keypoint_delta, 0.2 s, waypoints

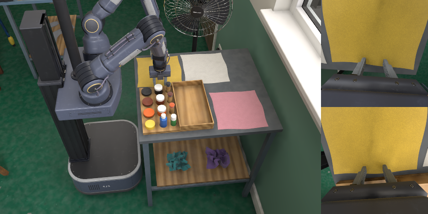R -14 1224 1224, -1 100 8, 100 0 9, 47. L -32 1224 1446, 1 100 -8, -100 0 -9, 49. Base. Camera 1238, -1 76 65, 100 1 0

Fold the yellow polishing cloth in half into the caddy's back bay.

R501500501504501497495501497 L499502500506499501496499501 B500500500
